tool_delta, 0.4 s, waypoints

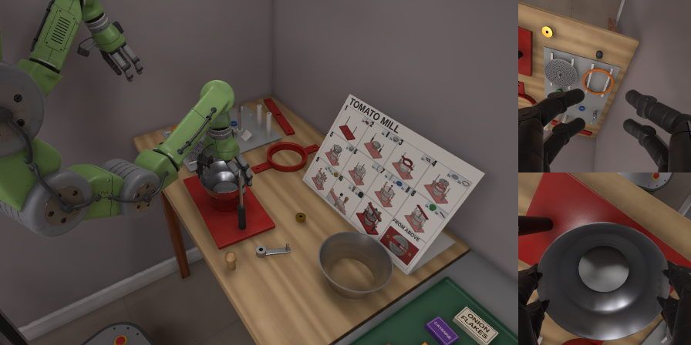R -102 689 778, 0 100 -1, -88 0 48, 122, tips 18 -71 146, 18 67 147, -18 67 147, -18 -71 146. L -394 492 1041, 22 95 22, -72 0 69, 44, tips 18 30 147, 18 -30 146, -18 -30 146, -18 30 146. Base. Camera 794, 0 65 76, 100 0 0

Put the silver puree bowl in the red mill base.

R500502530500500500485t500512503i501474504m501474504r501535505 L500500500t500499500i500500500m500500500r500500500
